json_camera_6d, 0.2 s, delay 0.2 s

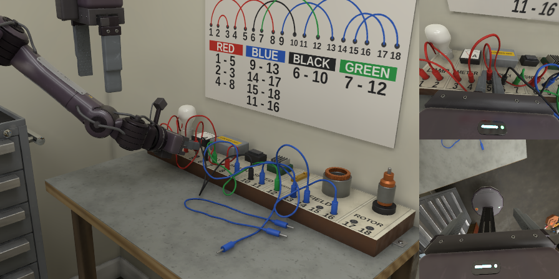R -157 -91 642, 0 94 34, 52 29 -80, 110. L -45 15 1239, 68 14 72, 68 26 -69, 12. Base. Camera 512, 0 -94 -34
{"right": {"position": [-0.157, -0.091, 0.642], "rotation": [0.853, -0.174, 0.492, 0.522, 0.291, -0.802], "gripper": 0.110}, "left": {"position": [-0.045, 0.015, 1.239], "rotation": [0.281, -0.957, -0.077, 0.682, 0.256, -0.685], "gripper": 0.012}, "base": [0.000, 0.000, 0.000]}

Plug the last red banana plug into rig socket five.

{"right": {"position": [-0.157, -0.091, 0.641], "rotation": [0.853, -0.175, 0.492, 0.522, 0.291, -0.802], "gripper": 0.110}, "left": {"position": [-0.041, 0.022, 1.241], "rotation": [0.281, -0.957, -0.077, 0.682, 0.256, -0.685], "gripper": 0.000}, "base": [0.000, 0.000, 0.000]}
